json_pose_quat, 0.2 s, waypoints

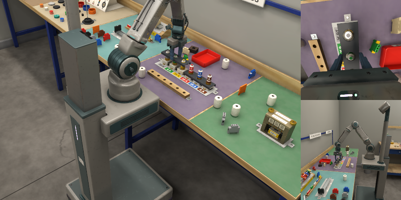R 507 120 83, 0 1 -100, 100 0 0, 51. Base. Camera -608 -948 968, 52 59 -62, 77 -64 3
{"arm": {"position": [0.507, 0.120, 0.083], "rotation": [0.000, -0.706, -0.708, -0.004], "gripper": 0.051}, "base": [0.000, 0.000, 0.000]}

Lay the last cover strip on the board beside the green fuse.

{"arm": {"position": [0.507, 0.120, 0.063], "rotation": [-0.001, -0.707, -0.708, -0.005], "gripper": 0.041}}
